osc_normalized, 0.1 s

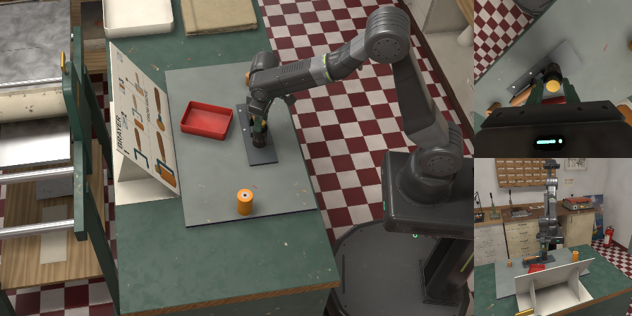R 566 -104 123, 0 0 -100, 30 95 0, 39. Base. Camera 534 1076 1492, 5 -60 -80, -99 -10 1

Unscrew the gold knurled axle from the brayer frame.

[0.000, 0.000, 0.000, -0.001, 0.001, -0.332, 0.30, 0.000, 0.000, 0.000]
